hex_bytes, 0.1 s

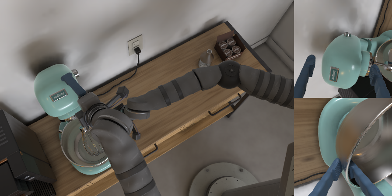R -152 1086 339, -51 86 5, -67 -36 -65, 5. L -207 748 318, -52 61 60, 32 79 -53, 124. Camera 1255, 1 92 39, 100 -1 0

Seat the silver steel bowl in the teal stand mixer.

8127F382680C8017FDFFF800800800800800800000
